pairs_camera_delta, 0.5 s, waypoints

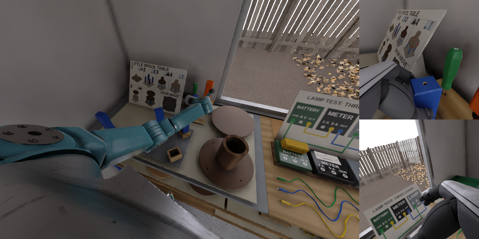R 579 89 150, -16 -22 96, 98 -15 13, 96, tips 15 -12 123, 21 106 124, 4 106 125. L 94 -114 774, 34 1 94, 88 36 -32, 30, tips 15 -24 124, 21 -68 125, 4 -70 125. Base. Head 33 48. Camera 625, 0 -67 -74

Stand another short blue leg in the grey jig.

R: thumb thumb_x=+0 thumb_y=+0 thumb_z=+0 index index_x=+0 index_y=+0 index_z=+0 | L: position x=+8 y=-32 z=-78 rotation rx=+0.1 ry=+2.8 rz=+2.9 grip=-15 thumb thumb_x=+2 thumb_y=-13 thumb_z=-3 index index_x=+0 index_y=+9 index_z=-3 middle middle_x=+0 middle_y=+3 middle_z=-2 | base forward=+0 left=+0 turn_left=+0.0 | head pan=-0.1 tilt=+0.0
